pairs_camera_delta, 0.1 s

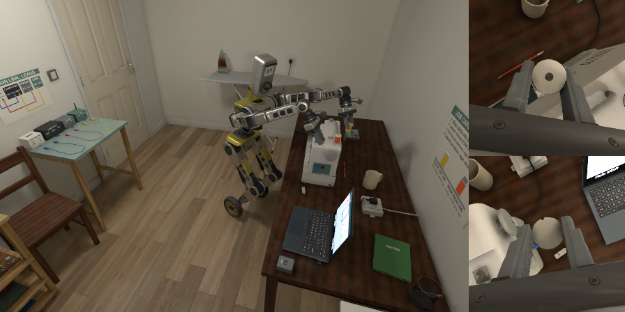R 452 -79 1360, 51 84 21, -53 49 -69, 32. L 693 -178 1572, 22 97 12, -87 25 -43, 30. Base. Camera 1090, -3 -82 -57

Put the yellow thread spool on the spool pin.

R: position x=+0 y=+0 z=+0 grip=-32 | L: position x=-42 y=-11 z=-33 rotation rx=+0.6 ry=+2.7 rz=-0.1 grip=-30 | base forward=+0 left=+0 turn_left=+0.0
